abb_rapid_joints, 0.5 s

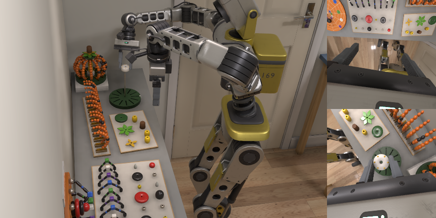R joints 55 64 -57 91 -80 77 -61, 462 -288 190, 6 47 -88, 99 -14 0, 36. L joints -22 131 44 119 130 -83 50, 336 224 408, 0 0 -100, 0 -100 0, 110. Torso joints 456. Base. Camera 373 1330 1160, -5 -80 -60, -100 2 5
T_ROB_R: MoveAbsJ [54.6,63.6,-56.8,91.4,-80.2,76.9,-61.3], vmax, fine, tool0;
T_ROB_R: g_MoveTo 36.3;
T_ROB_L: MoveAbsJ [-21.8,131.5,43.6,119.2,130.1,-83.4,50.4], vmax, fine, tool0;
T_ROB_L: g_MoveTo 110.0;
Set_torso [455.7];
Set_base [0.0,0.0,0.0];

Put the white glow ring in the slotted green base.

T_ROB_R: MoveAbsJ [54.0,63.0,-57.0,89.5,-80.5,76.5,-63.0], vmax, fine, tool0;
T_ROB_R: g_MoveTo 26.4;
